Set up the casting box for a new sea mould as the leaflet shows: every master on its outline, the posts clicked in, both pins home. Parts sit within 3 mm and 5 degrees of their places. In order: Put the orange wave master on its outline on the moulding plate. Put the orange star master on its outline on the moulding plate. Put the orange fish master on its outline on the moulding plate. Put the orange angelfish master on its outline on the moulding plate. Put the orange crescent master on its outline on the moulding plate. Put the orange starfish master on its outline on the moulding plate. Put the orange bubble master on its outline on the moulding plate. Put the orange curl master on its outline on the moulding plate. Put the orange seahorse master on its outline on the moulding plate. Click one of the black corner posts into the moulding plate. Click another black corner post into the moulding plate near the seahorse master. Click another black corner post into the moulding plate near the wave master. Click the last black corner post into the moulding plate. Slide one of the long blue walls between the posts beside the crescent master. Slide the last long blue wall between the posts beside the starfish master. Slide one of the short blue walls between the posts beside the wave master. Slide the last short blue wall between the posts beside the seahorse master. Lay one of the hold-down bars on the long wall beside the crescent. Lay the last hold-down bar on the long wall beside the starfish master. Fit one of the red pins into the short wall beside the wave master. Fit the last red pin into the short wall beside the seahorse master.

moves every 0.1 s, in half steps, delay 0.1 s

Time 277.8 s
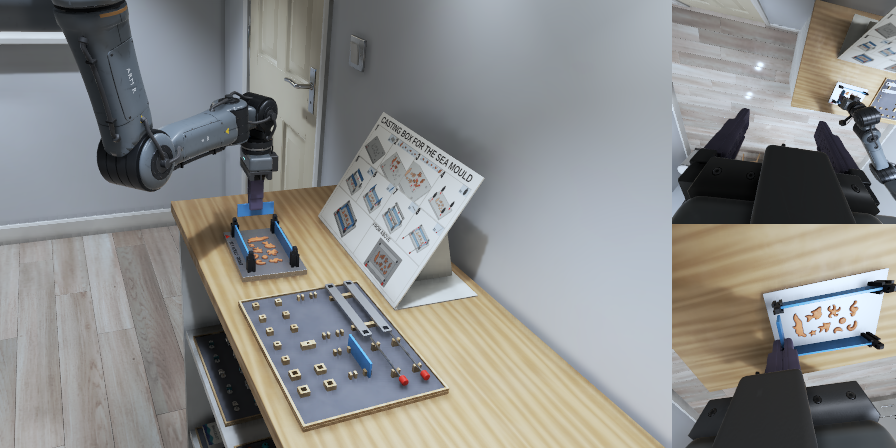C526 R466647562500600500534499406003e428589480 L449530645500600500540500408094e375457644

R500518500
R498520502500500500500
R500522500
R500524500
R500526500
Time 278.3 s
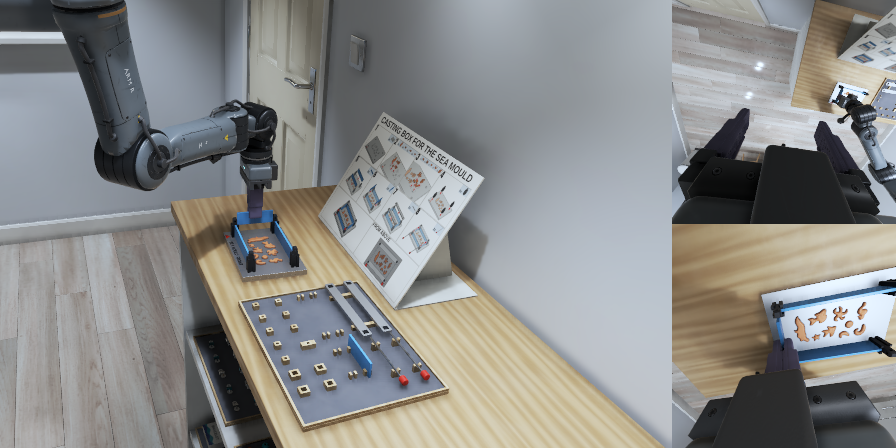C526 R467653562500600500534500406003e427589481 L449530645500600500540500408094e375457644

R500526500
R500522500
R500516500
hold
hold
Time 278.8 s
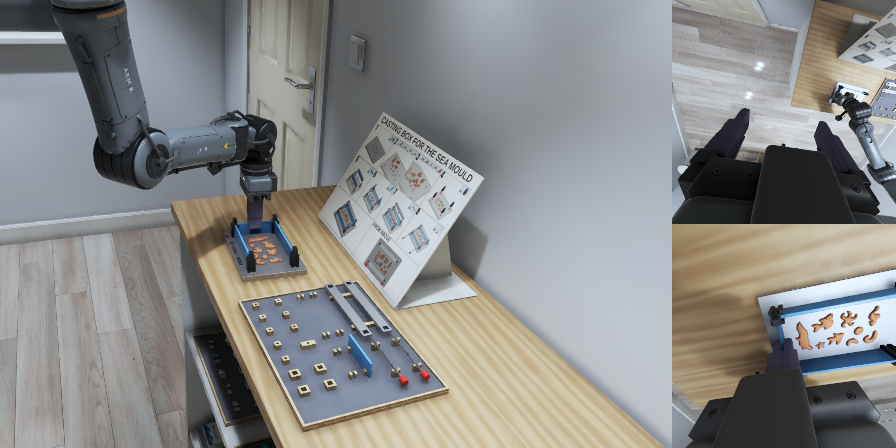C526 R467658562500600500534500406003e427589482 L449530645500600500540500408094e375457644

R500504500500500500511
hold
hold
hold
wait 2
R500490498
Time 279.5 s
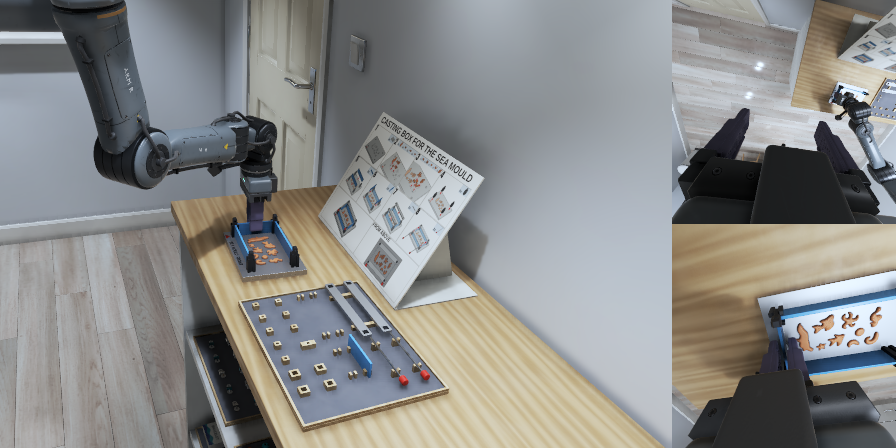C526 R467659562500600500534500406014e427589482 L449530645500600500540500408094e375457644

R500480498
R500470498
R504462496500502500500
R510462481500508500500
R520468462500516500500
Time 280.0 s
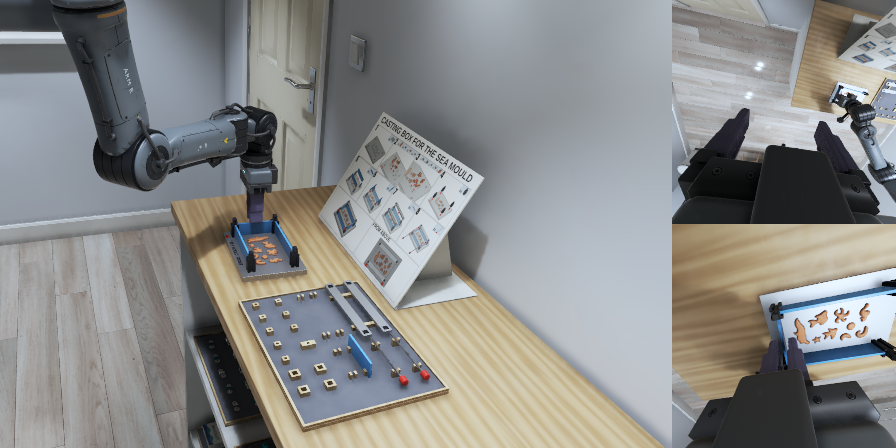C526 R467651561500600500533500405014e427590479 L449530645500600500540500408094e375457644

R532482439500526500500
R542494419500532500500
R549500405498538500500
R554500398498542500500
R554500398500542500500
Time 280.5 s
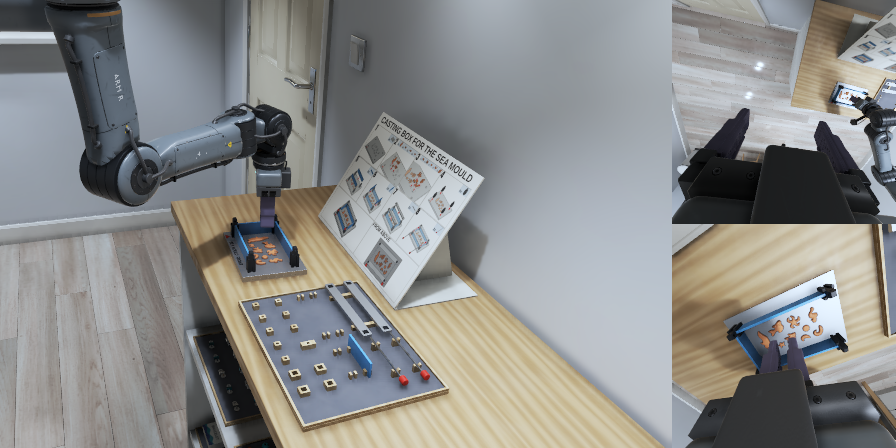C526 R478648540500600500504500400014e424591466 L449530645500600500540500408094e375457644

R552502396500542500500
R552502398500540500500
R556500398498542500500
R554500398498542500500
R554500398500542498500
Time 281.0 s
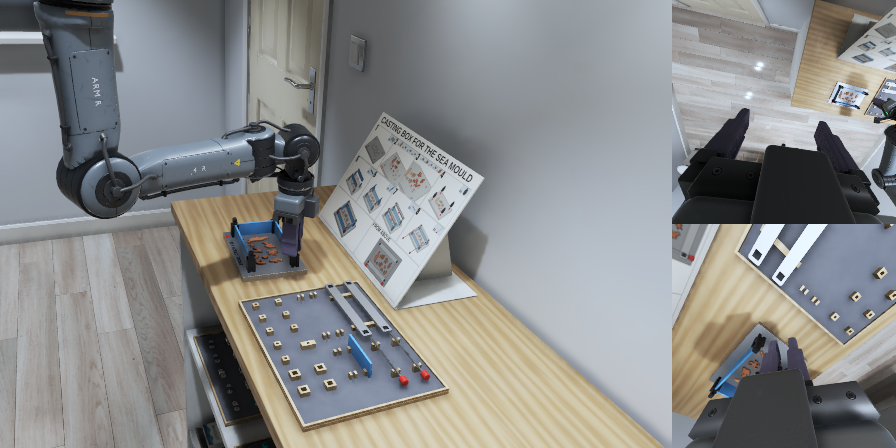C526 R493648511500600500464500407014e420592460 L449530645500600500540500408094e375457644

R552500396500542498500
R554500398498540500500
R556500398498542500500
R556500398498542500500
R552504398500542500500
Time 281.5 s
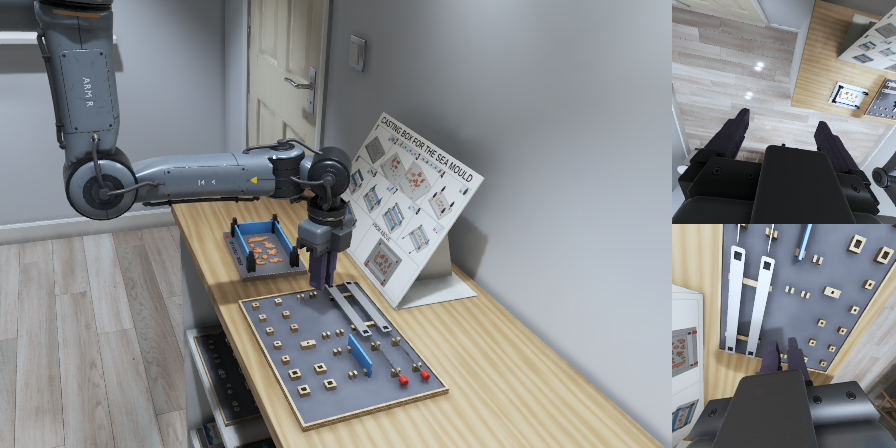C526 R508648482500600500430500429014e423591461 L449530645500600500540500408094e375457644

R552506400500540498500
R547510411498536498500
R542512421498532500500
R529514445498522500500
R517514468498512500500
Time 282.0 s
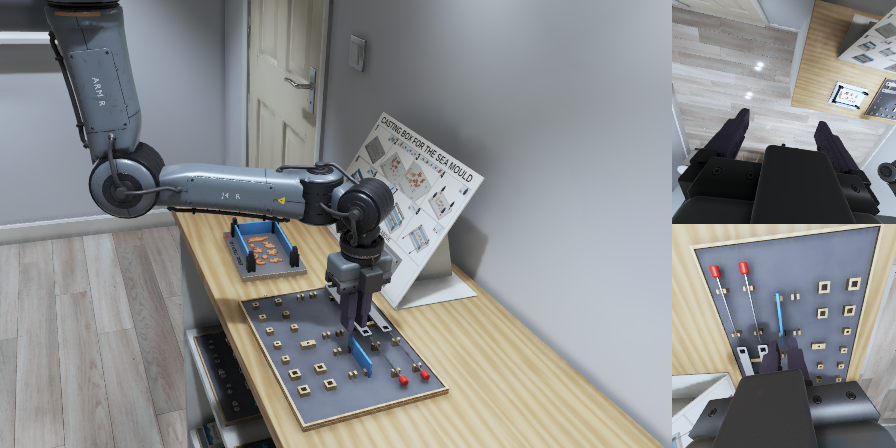C526 R521650458500600500410500457014e433590462 L449530645500600500540500408094e375457644

R507514487500506500500
R504512496
R500510500
R500506500
hold
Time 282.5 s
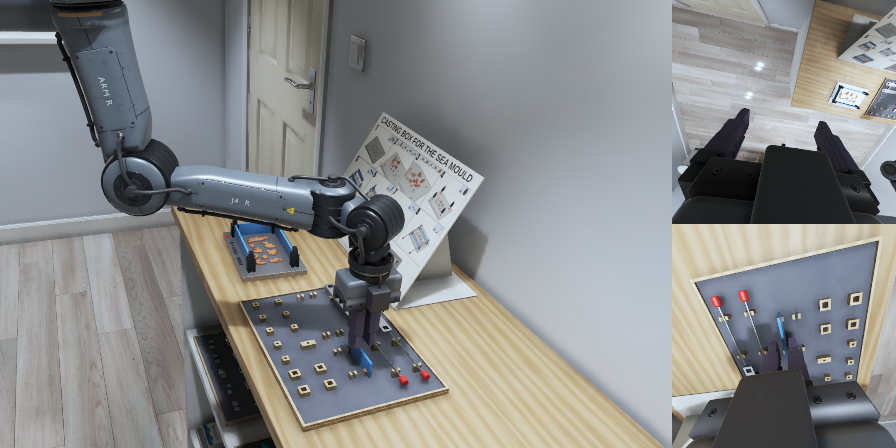C526 R522654455500600500408500461014e435590464 L449530645500600500540500408094e375457644

hold
R500500502
hold
R500502500
R500510502
R499520506
R498522504
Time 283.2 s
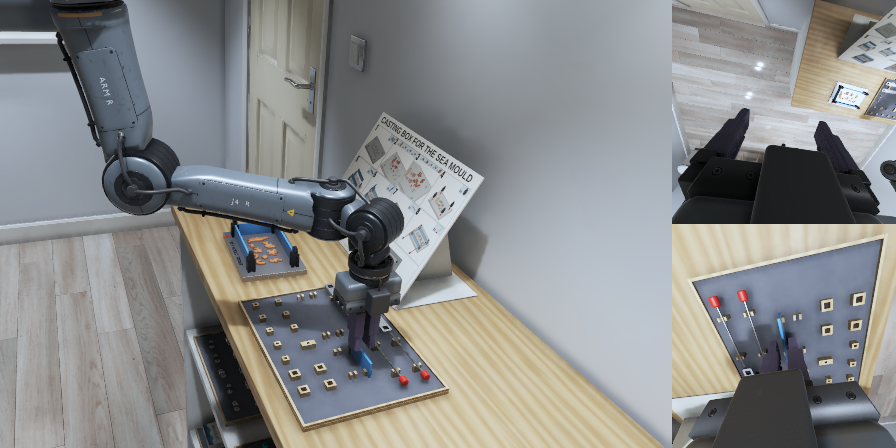C526 R522656455500600500408500460014e435590465 L449530645500600500540500408094e375457644

R500518500
R500514500
R500512500
hold
hold
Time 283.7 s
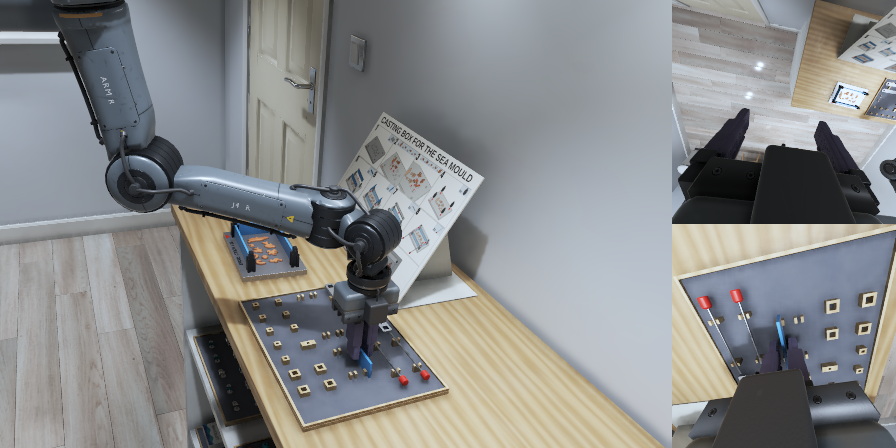C526 R522660455500600500408500460014e436590466 L449530645500600500540500408094e375457644

hold
R500500502498500500486
hold
hold
R500500498
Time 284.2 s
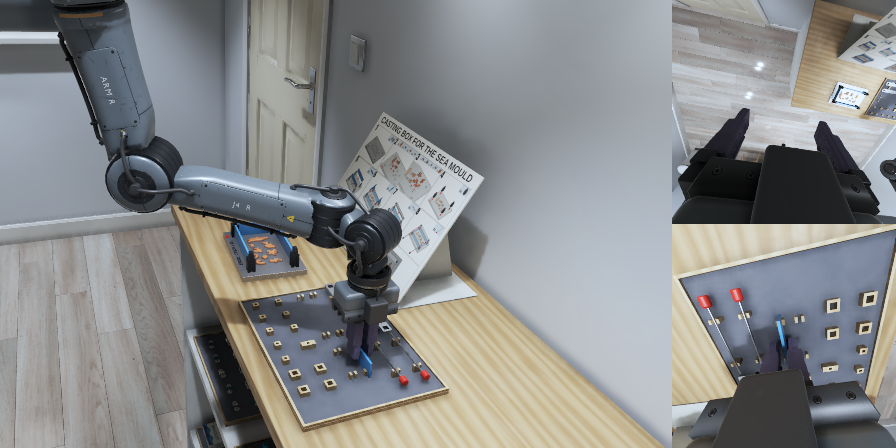C526 R522660456500600499408500460013e436590466 L449530645500600500540500408094e375457644

hold
hold
hold
hold
R500492500
R500482500
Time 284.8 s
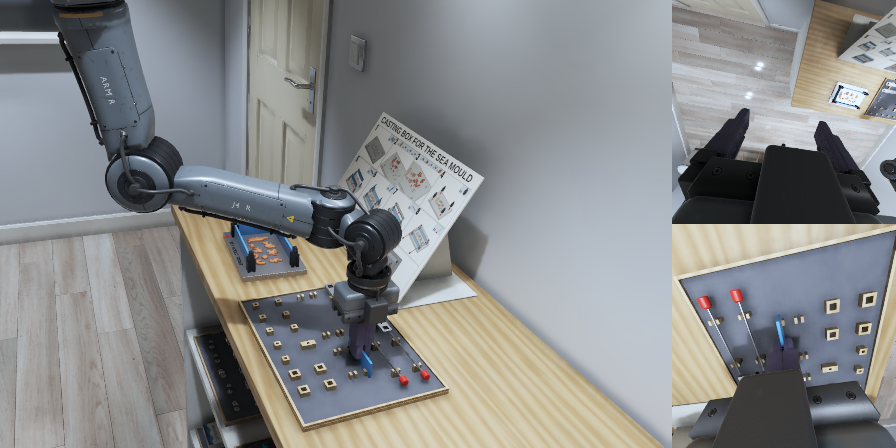C526 R522660456500600499408500460003e436590466 L449530645500600500540500408094e375457644

R500468502
R497458506500496500500
R488452519500488500500
R476450537500476500500
R464458560500462500500
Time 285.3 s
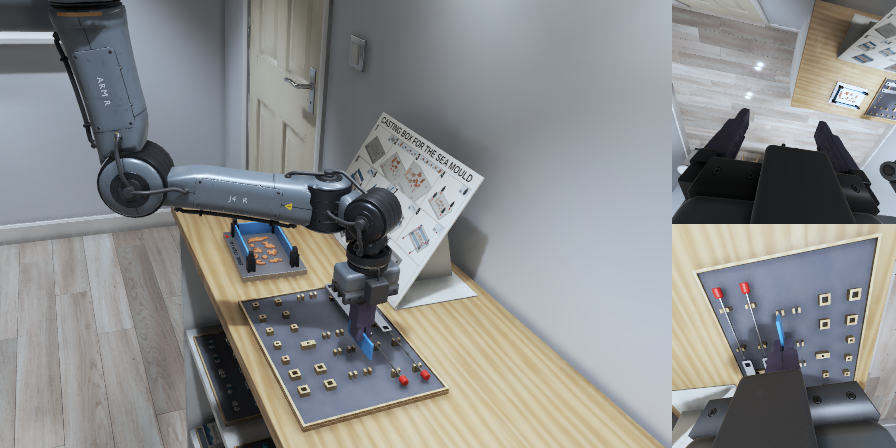C526 R520649459500600499411500454003e431591460 L449530645500600500540500408094e375457644

R453468577502452500500
R445482590502446502500
R441492594500442502500
R441498596500440500500
R441500596500440500500
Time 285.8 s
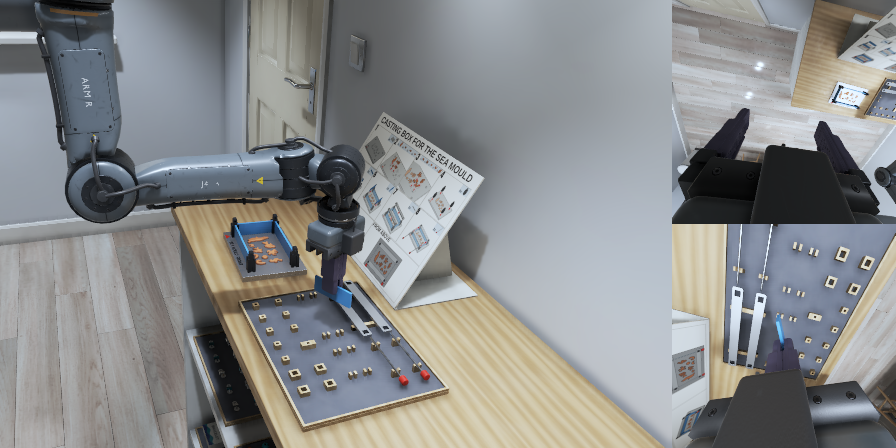C526 R506642482501600499444500417003e420591456 L449530645500600500540500408094e375457644

R441500598502440500500
R443500598502438500500
R443502596500440500500
R443500594500442500500
R448500588502446502500
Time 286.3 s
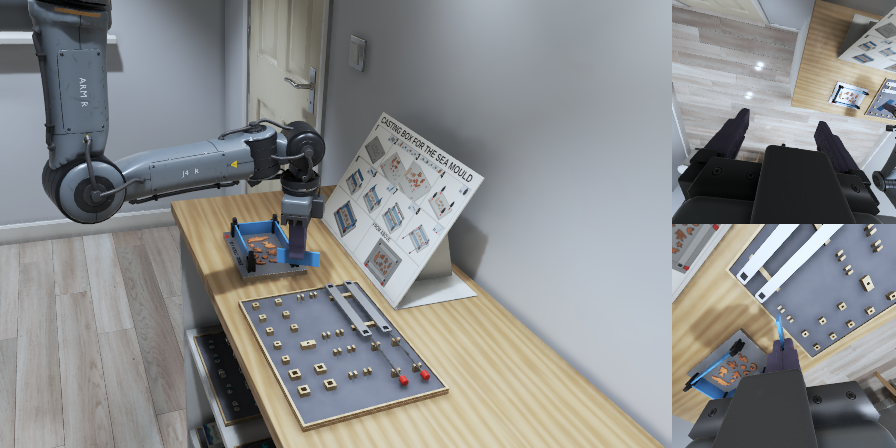C526 R490643509501600499499499400003e417591455 L449530645500600500540500408094e375457644

R455500577502452502500
R468502558500464500500
R480504536500478500500
R490506517502490500500
R495508507502496500500
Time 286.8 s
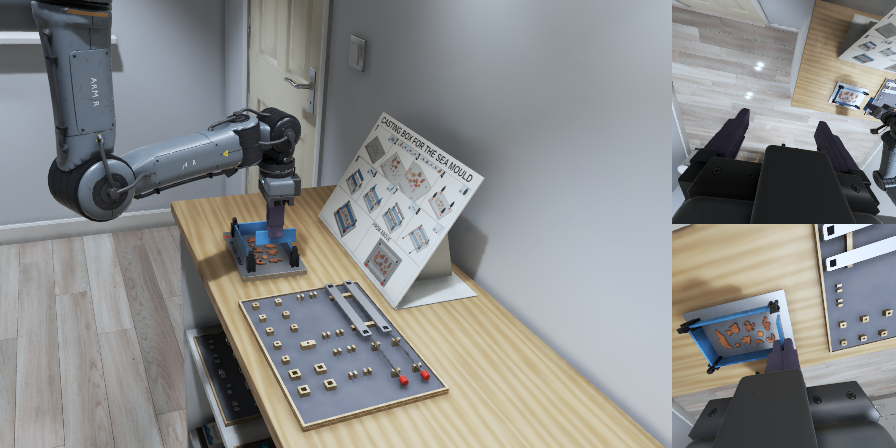C526 R480643525501600500533500406003e418591458 L449530645500600500540500408094e375457644

R498508500
R502508500
R502506500
R500504500
hold
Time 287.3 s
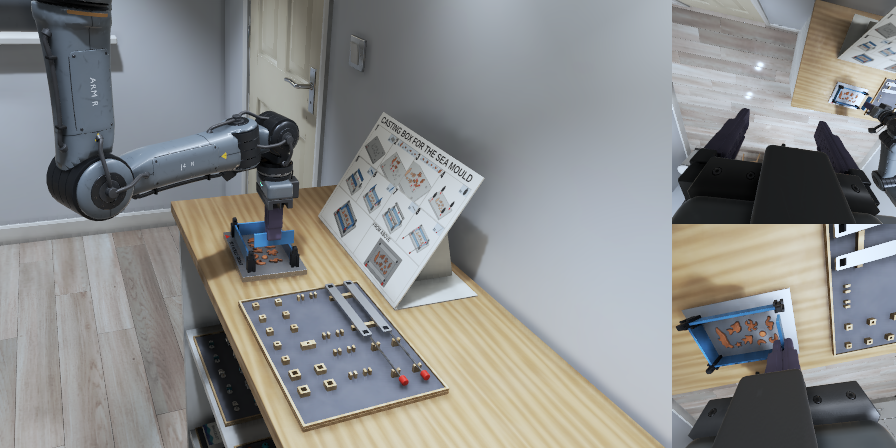C526 R480645525501600501534500406003e418591459 L449530645500600500540500408094e375457644

hold
hold
R500506498498500502500
R500514498
R500516500
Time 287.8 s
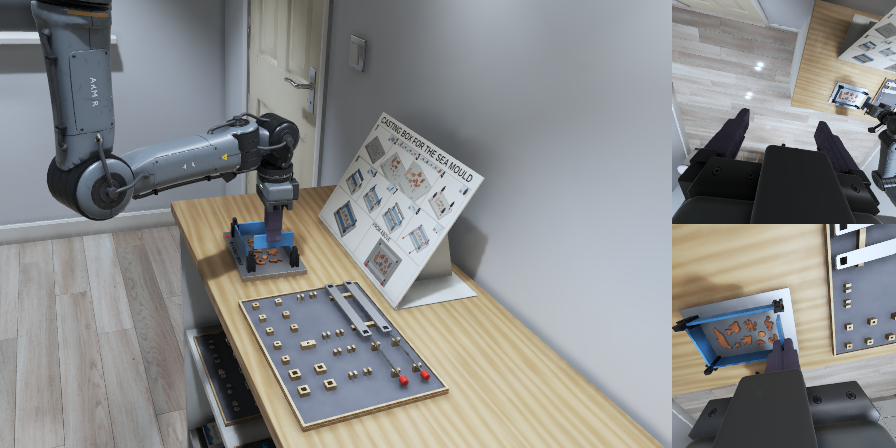C526 R480647525500600500534500406003e418591459 L449530645500600500540500408094e375457644

R500516500
R500518500
R500520500
R500522500
R500524500
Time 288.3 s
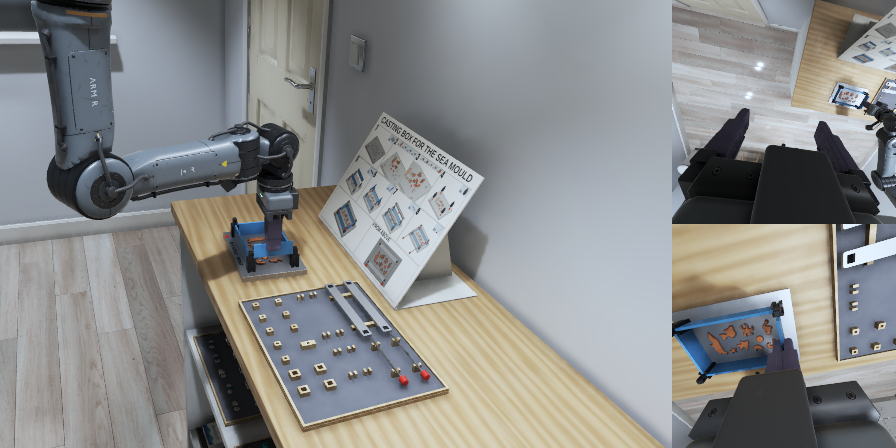C526 R480652525500600500534500406003e417591460 L449530645500600500540500408094e375457644

R500526500
R500526500
R500520500
R500516500
hold
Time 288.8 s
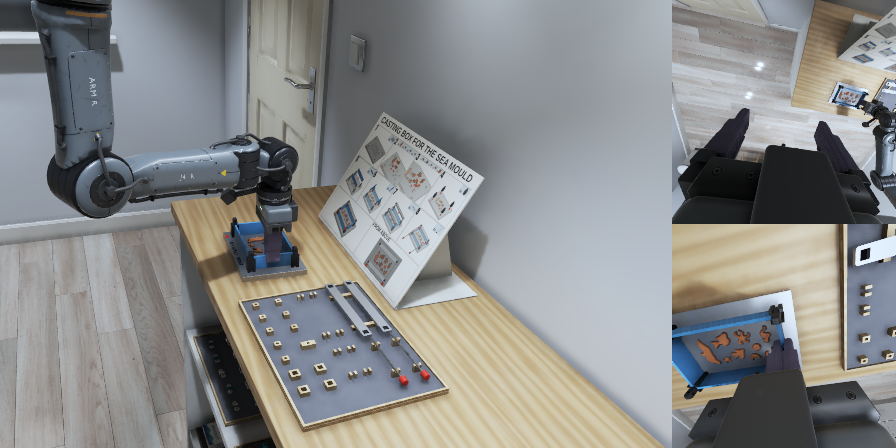C526 R480658525500600500534500406003e417592461 L449530645500600500540500408094e375457644

hold
R500504500500500500523
hold
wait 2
R500502500
hold
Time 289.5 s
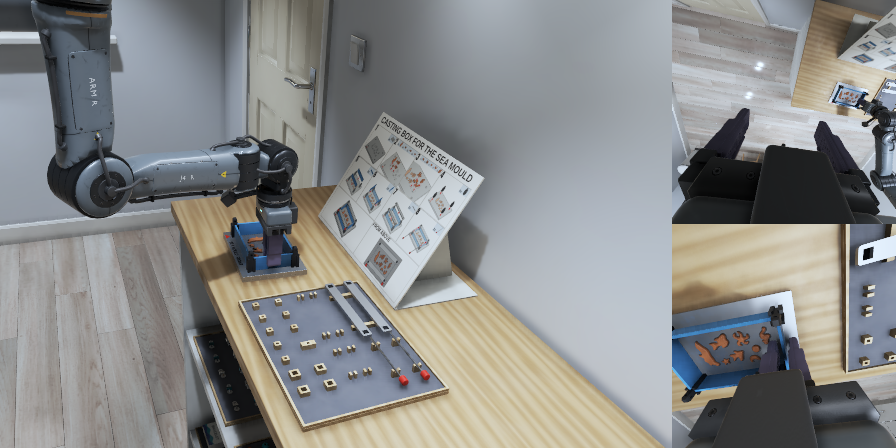C526 R480659525500600500534500406026e417592461 L449530645500600500540500408094e375457644

hold
hold
R500490500
R500480500
R502472498500498500500
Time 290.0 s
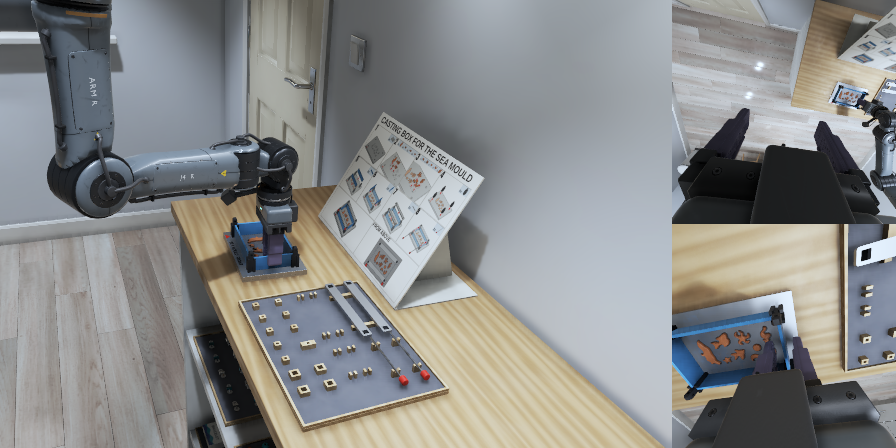C526 R480657525500600500534500406026e417592461 L449530645500600500540500408094e375457644

R504466496500496500500
R513474489500484500500
R524486480500470500500
R537494466500454502500
R550498453500438500500
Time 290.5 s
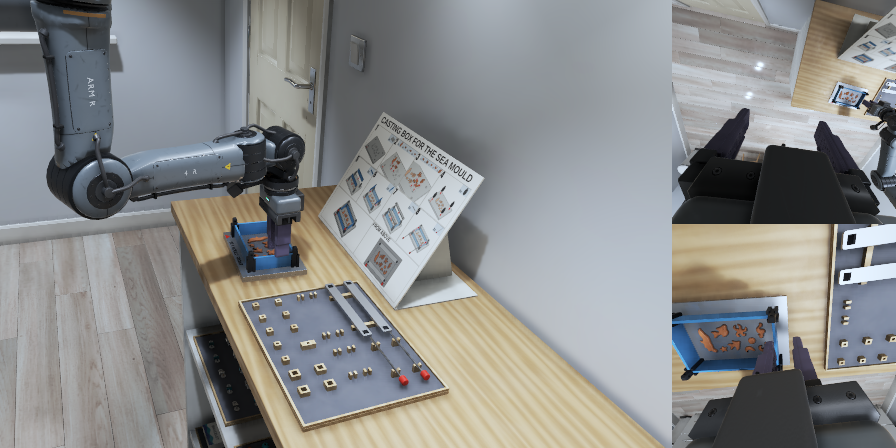C526 R485651520500600500555500416026e417592461 L449530645500600500540500408094e375457644

R559500446500428500500
R563500443498424500500
R563498445500424500500
R563500443500424500500
R563502443500424500500
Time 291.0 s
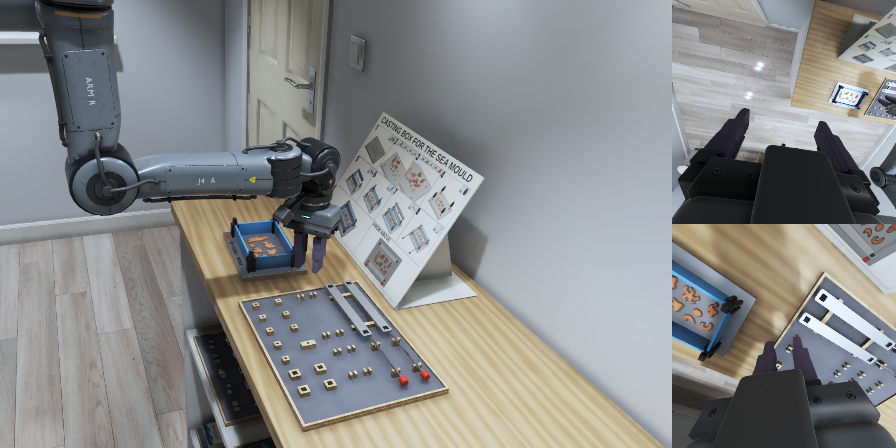C526 R502651505500600500596500473026e422591465 L449530645500600500540500408094e375457644

R562504441500424498500
R557508448500430498500
R550512453498438500500
R539512466500454500500
R524514480500472500500
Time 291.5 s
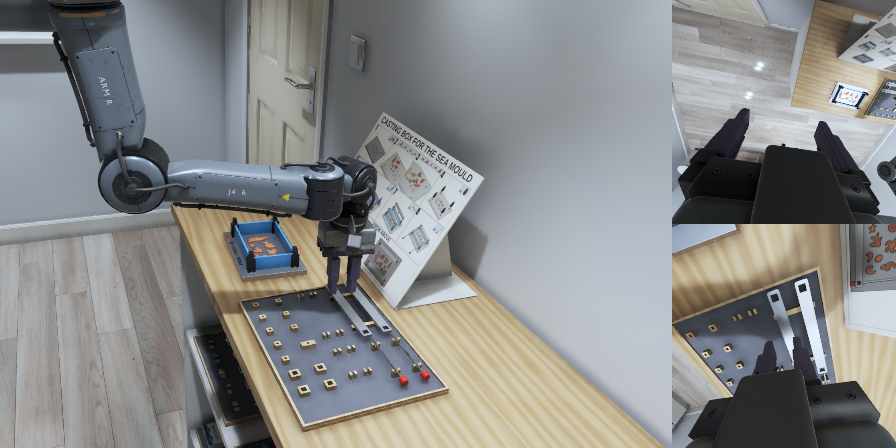C526 R517653492500600500594500534026e434590465 L449530645500600500540500408094e375457644

R509516489500486500500
R504514496
R500510500
R500506500
hold
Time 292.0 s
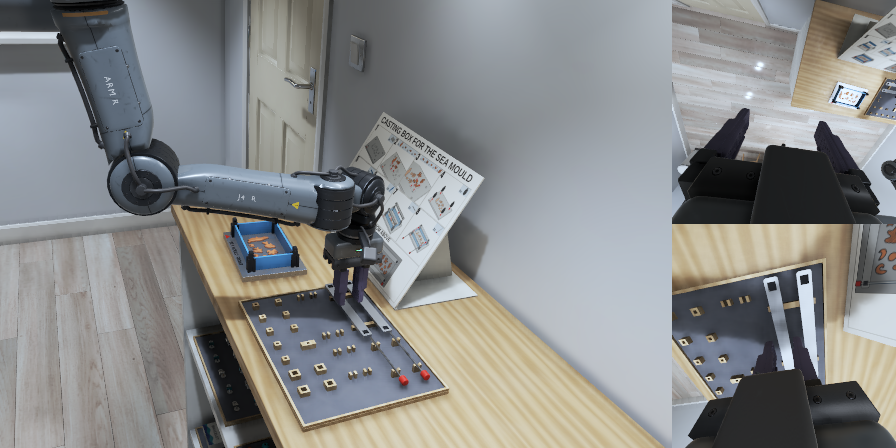C526 R518657490500600500592500540026e436590463 L449530645500600500540500408094e375457644

hold
hold
R498510502
R498520502
R500520500
R500516498
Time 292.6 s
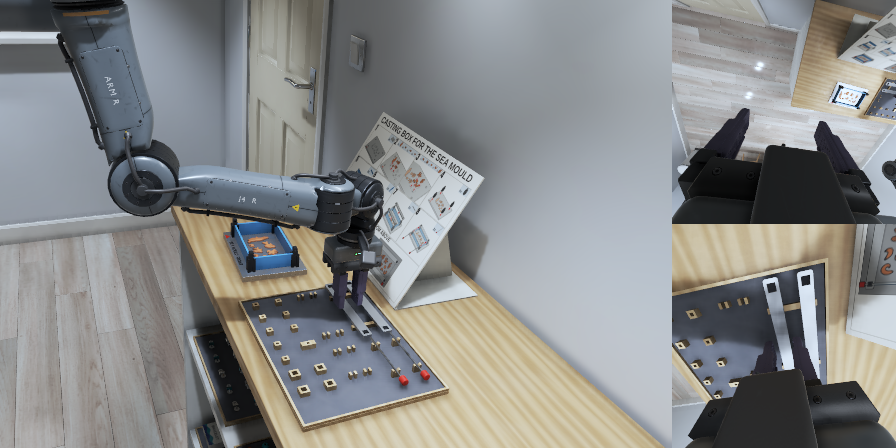C526 R518659490500600500592500539026e437590462 L449530645500600500540500408094e375457644

R500514498
R500512500
hold
hold
hold
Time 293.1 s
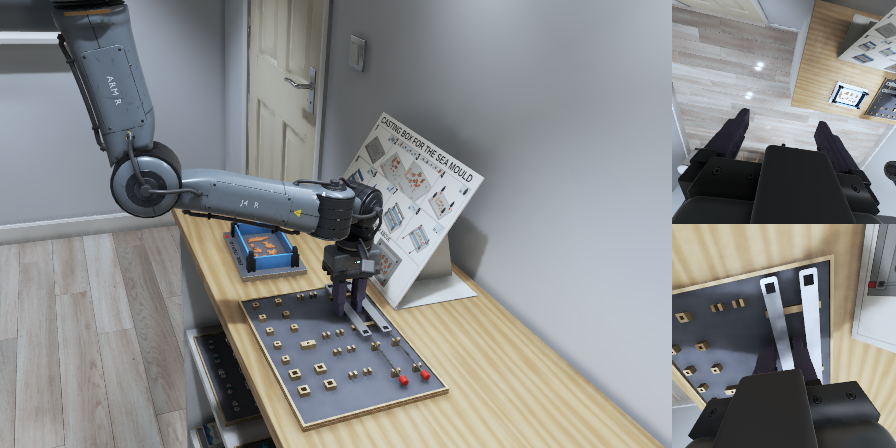C526 R518662490500600500592500539026e438589460 L449530645500600500540500408094e375457644

R498500500500500500474
hold
hold
hold
hold
hold
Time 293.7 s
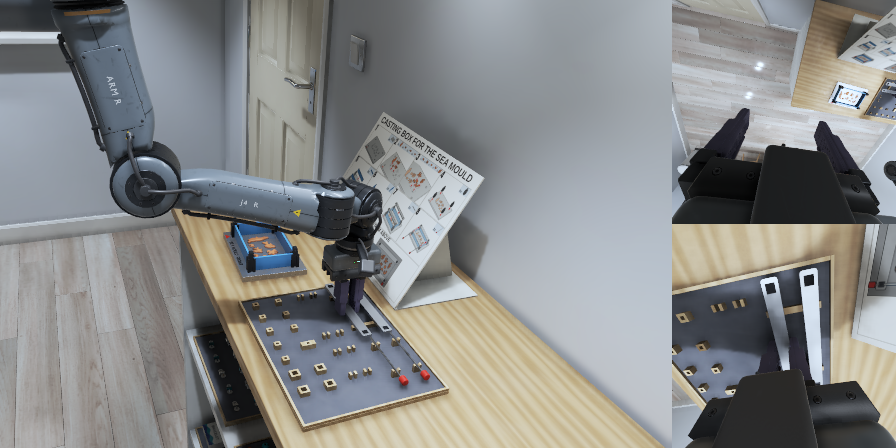C526 R518662490500600500592500539017e438590460 L449530645500600500540500408094e375457644

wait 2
R500492500
R500482500
R495470507
R485458514
R469454529
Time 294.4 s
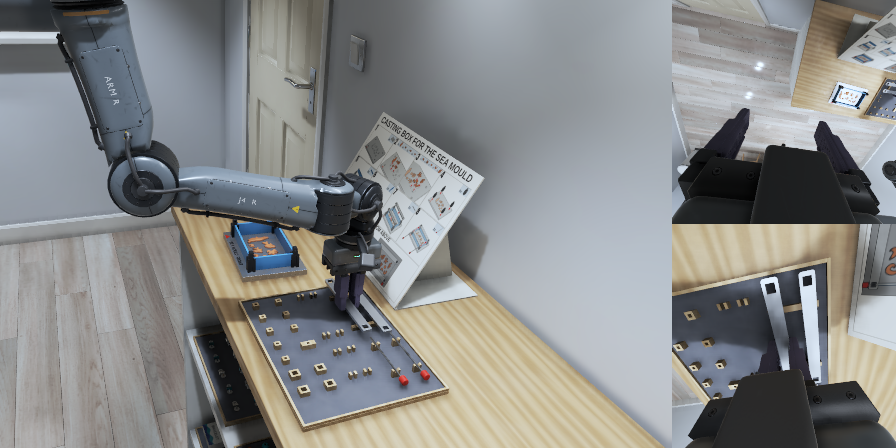C526 R517657491500600500592500539017e435590464 L449530645500600500540500408094e375457644

R452454545500502500500
R434464559
R422476568498502500500
R417488575
R417496575500502500500
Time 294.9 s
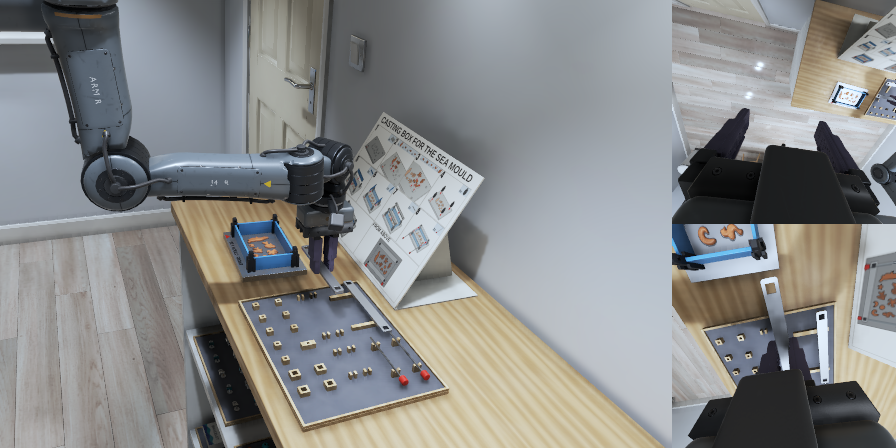C526 R502647504501600500592500538017e423591468 L449530645500600500540500408094e375457644

R417500575502504502500
R415500575
R415500577500502500500
R419500574500502500500
R426500568
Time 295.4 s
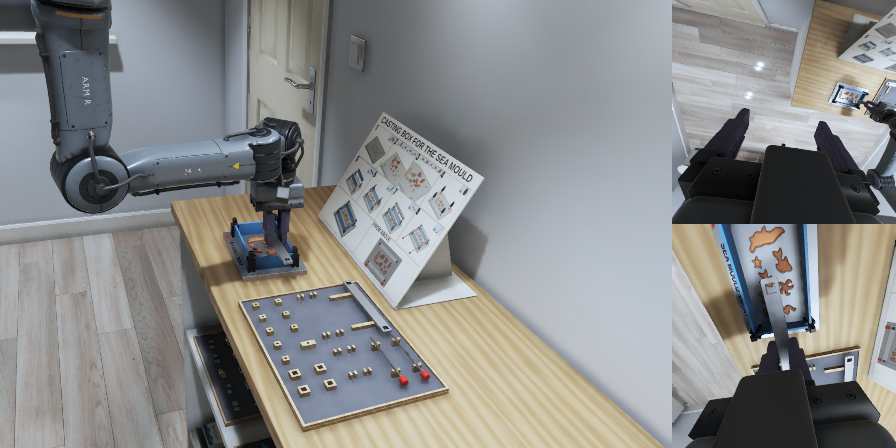C526 R477647527501600499593500536017e415591464 L449530645500600500540500408094e375457644

R434502559502502502500
R452502543
R469504527500502500500
R485506514
R494508505
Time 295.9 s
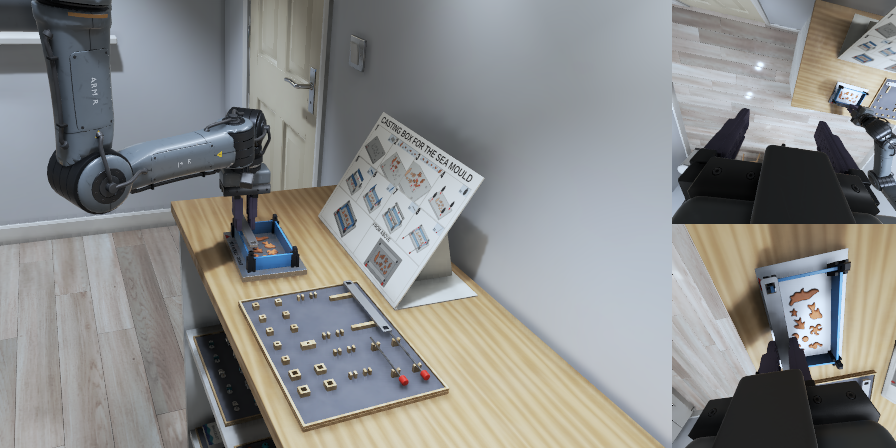C526 R463648540500600500594500534017e417592464 L449530645500600500540500408094e375457644

R500508500
R502508500
hold
R500502500
R498502500
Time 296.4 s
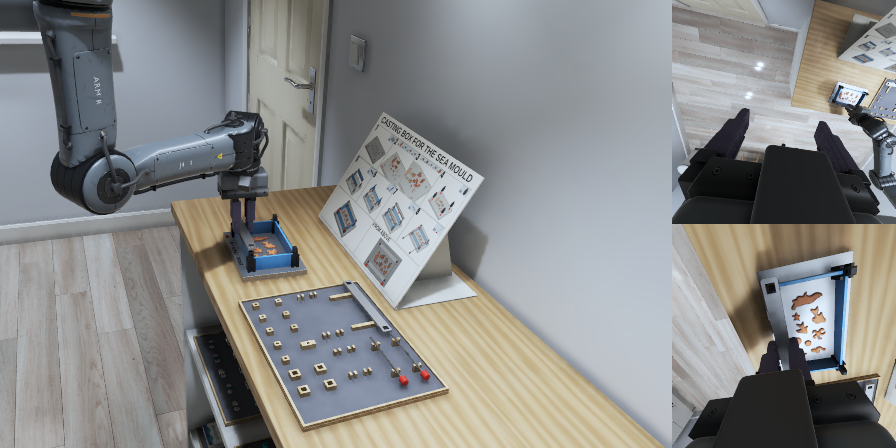C526 R463649540500600500594500534017e417592464 L449530645500600500540500408094e375457644

hold
hold
hold
R502506500
R500512500
R500512500
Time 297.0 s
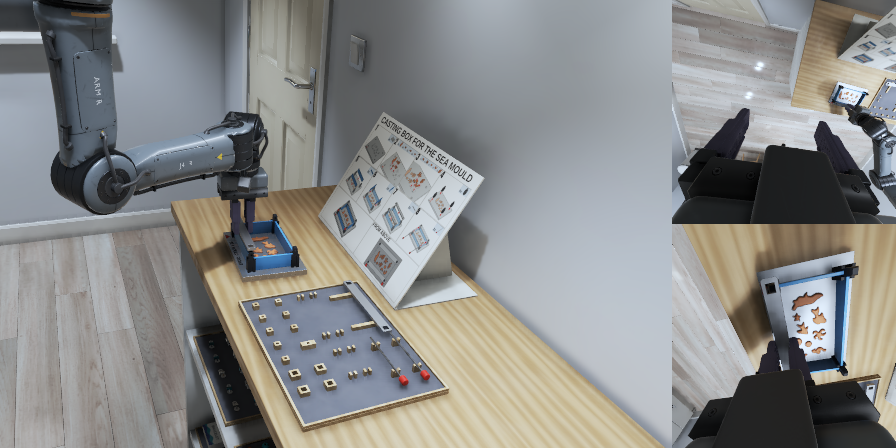C526 R463651540500600500594500534017e418592464 L449530645500600500540500408094e375457644

R500510500
R500512500
R500514500
R500514500
R500512500
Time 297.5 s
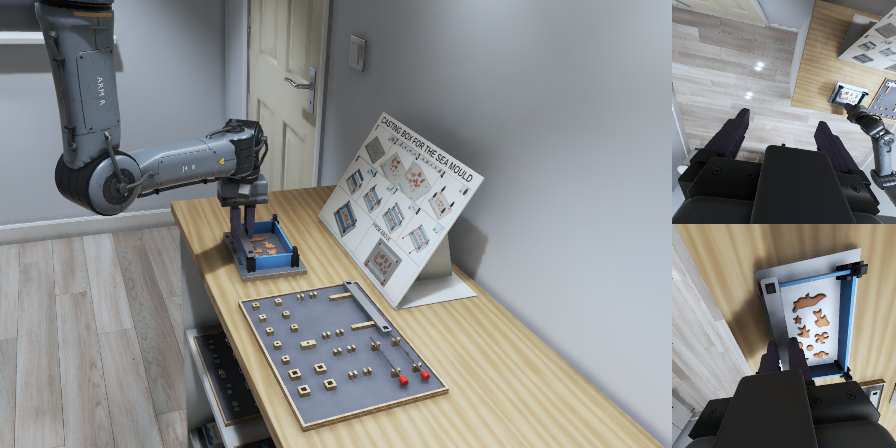C526 R463654540500600500594500534017e420592463 L449530645500600500540500408094e375457644

hold
hold
R500502500500500500510
R500502500500498500509
hold
hold
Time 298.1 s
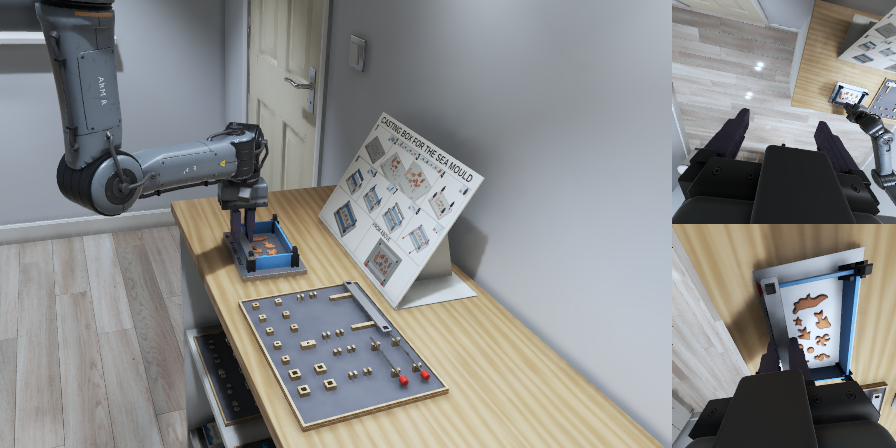C526 R463655540500600500594500534022e420592463 L449530645500600500540500408094e375457644

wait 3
R500500500
hold
hold
R500490500
R502480500
R506472495
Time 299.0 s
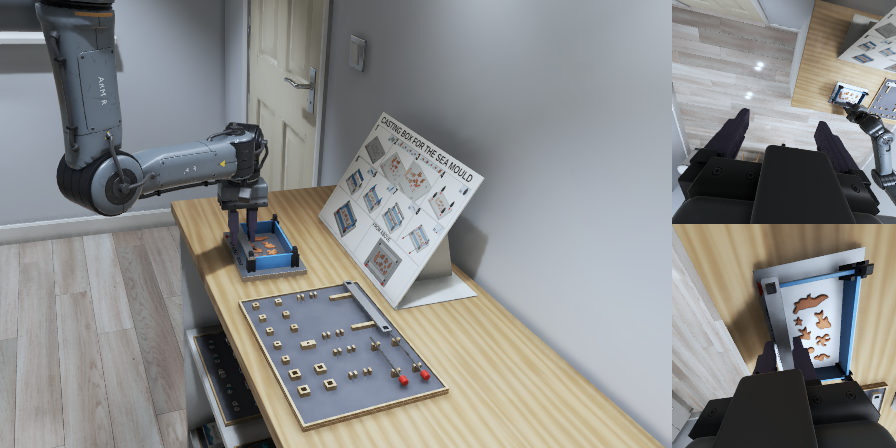C526 R463654540500600500594500535026e419592463 L449530645500600500540500408094e375457644

R513468489
R534476477
R557486462
R577492446500498500500
R590498437
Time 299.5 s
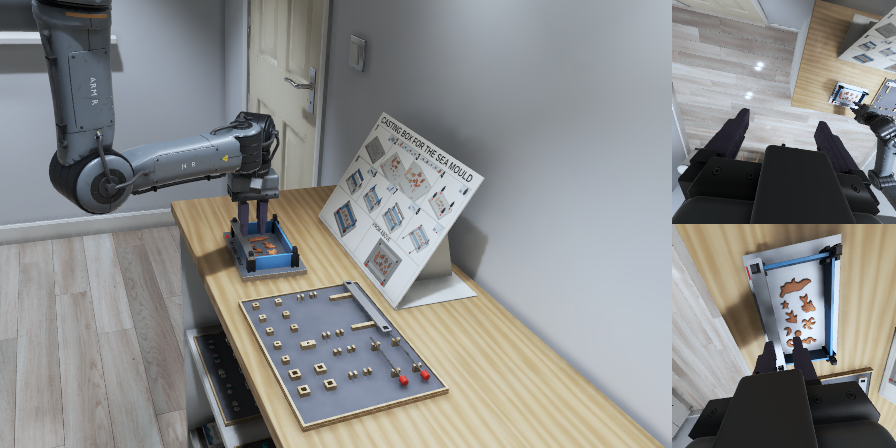C526 R472648533500600500594500535026e416591466 L449530645500600500540500408094e375457644

R598500432500498500500
R600500430500496500500
R598504430
R600506430
R600508430500498498500
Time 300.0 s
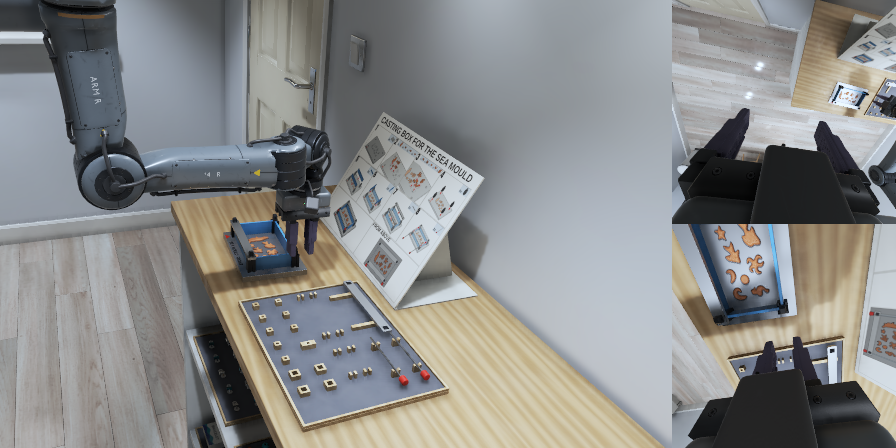C526 R499648514499600501593500537026e426591470 L449530645500600500540500408094e375457644

R598512432500496498500
R590516437
R579518444
R556518458
R536518474500498500500
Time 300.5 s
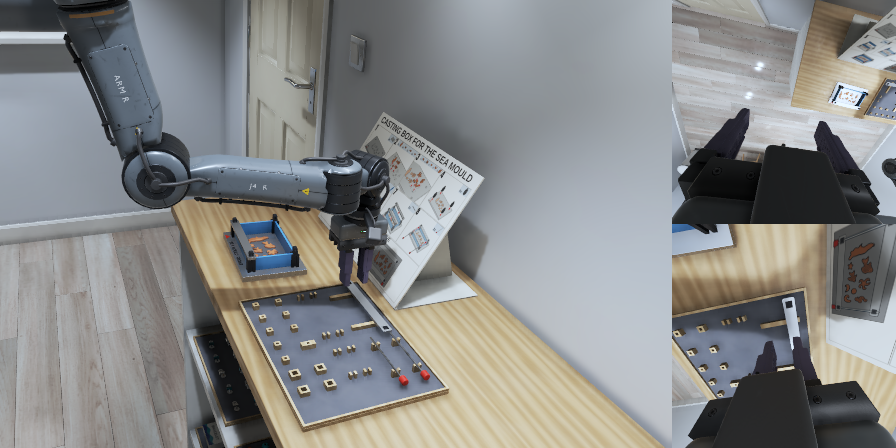C526 R524653496500600501592500539026e444588466 L449530645500600500540500408094e375457644

R517518488
R506514495
R500510498
R498506500
R500504502
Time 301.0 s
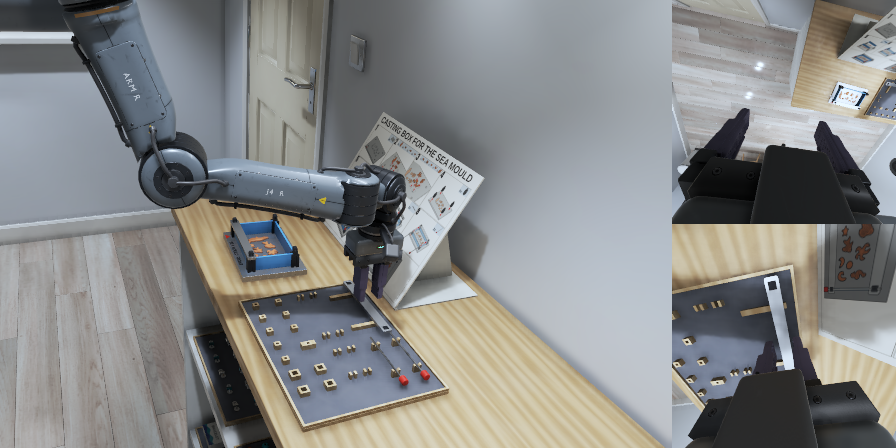C526 R527656494500600501592500540026e447587464 L449530645500600500540500408094e375457644

hold
hold
hold
R500508502
R498518502498502498500
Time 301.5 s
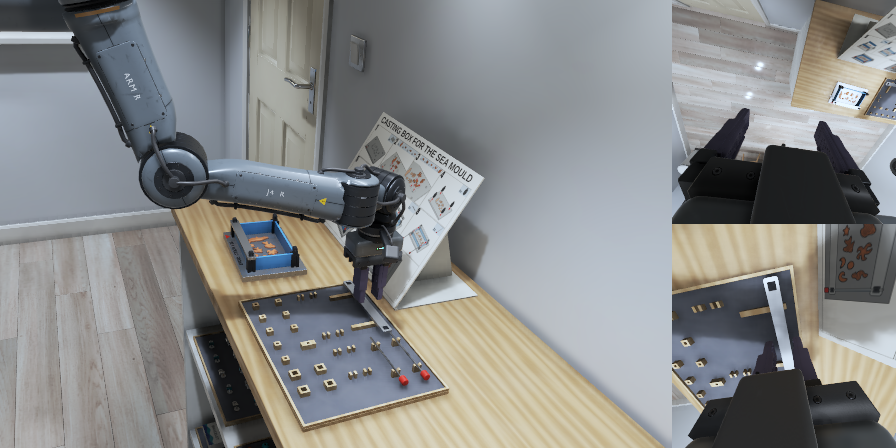C526 R527658494500600501592500540026e447587464 L449530645500600500540500408094e375457644

R500520500
R500518498500500500500
R500512500
R498510502
hold
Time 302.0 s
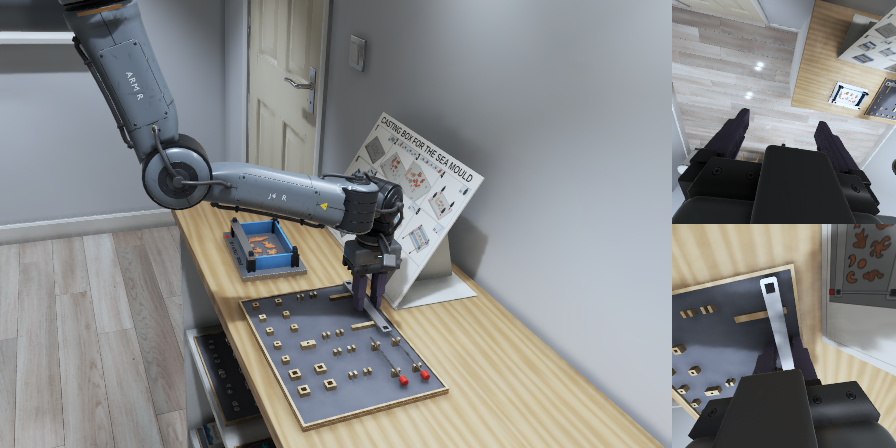C526 R527662494500600500592500539026e448587462 L449530645500600500540500408094e375457644

hold
hold
hold
R500500500500500500474
hold
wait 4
